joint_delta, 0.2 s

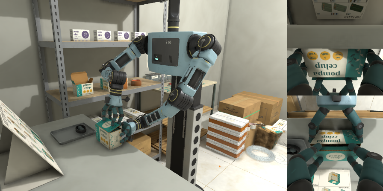R joints 49 26 -73 105 42 -92 -19, 439 -49 117, 23 0 -97, -1 100 0, 60, tips 18 -38 131, 19 38 131, -19 38 131, -19 -38 131. L joints 30 -4 -111 57 -53 -90 35, 433 -47 47, 100 0 0, 0 100 0, 112, tips 18 73 127, 19 -75 125, -19 -75 126, -19 74 126. Torso joints 791. Base. Camera 914 724 509, -64 -72 -28, -75 67 1

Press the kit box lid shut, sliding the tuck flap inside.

R500500500500501500499499t500501500i500500499m500500500r500500499 L499500500499499500505500t500484506i500512505m500529509r500488505 B500500500
